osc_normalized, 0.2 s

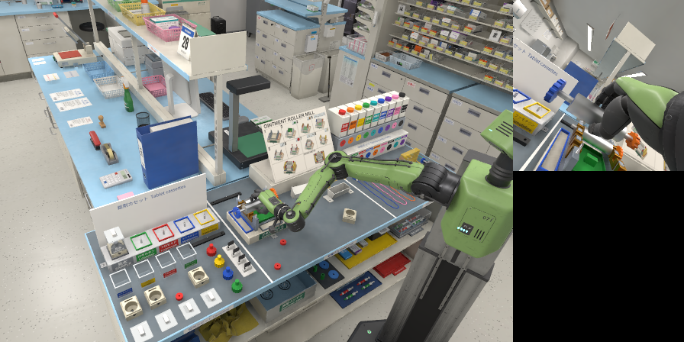R 273 -723 207, -20 -66 -72, -19 -70 69, 33, tips 16 22 124, 24 70 125, 5 70 125, -10 43 56. Base. Camera 1214 -48 1209, -66 -48 -58, -62 78 5

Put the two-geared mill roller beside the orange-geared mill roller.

[-0.142, -0.083, -0.005, -0.099, 0.034, -0.043, 0.62, -0.007, -0.001, 0.000, 0.000, 0.000, 0.000, 0.000, 0.000, 0.000, 0.000, 0.000, 0.000, 0.000, 0.000, 0.000]
